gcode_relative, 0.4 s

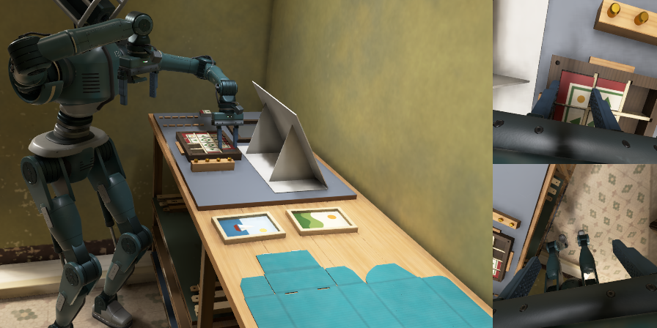R 398 -124 1175, 0 0 -100, 0 -100 0, 110. L 443 299 922, 20 -17 -96, -64 -77 0, 47. Base. Camera 1409 -1195 1590, -47 80 -38, 84 53 8

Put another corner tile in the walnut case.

T2 G91 G1 X0.3 Y-0.1 Z-0.8 A0.0 B0.0 C0.0 S59.2
